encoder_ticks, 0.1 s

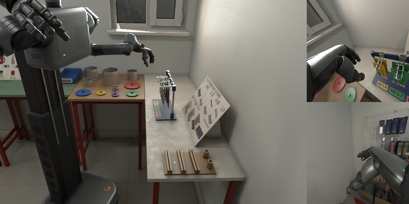R joints -31 66 80 144 -117 82 -97, 392 -375 672, 75 11 -65, 45 -80 39, 96, tips 17 -13 122, 29 106 123, 6 107 125, -18 107 121. L joints -43 27 18 138 -5 -74 82, 307 532 321, 27 9 -96, -23 -96 -16, 41, tips 17 -18 123, 26 -75 125, 6 -76 125, -13 -41 67. Torso joints 870. Base. Camera 794 -819 772, -28 84 -47, 94 33 3
1691,2794,2959,3685,722,2977,950,96,17,-13,122,29,106,123,6,107,125,-18,107,121,1554,2358,2251,3623,1991,1206,2976,41,17,-18,123,26,-75,125,6,-76,125,-13,-41,67,870,0,0,2048

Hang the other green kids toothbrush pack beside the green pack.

1691,2796,2957,3684,721,2977,950,96,17,-13,122,29,106,124,6,107,125,-18,107,121,1503,2368,2287,3646,2048,1271,2924,41,17,-18,123,26,-76,125,6,-76,125,-13,-40,66,869,0,0,2048
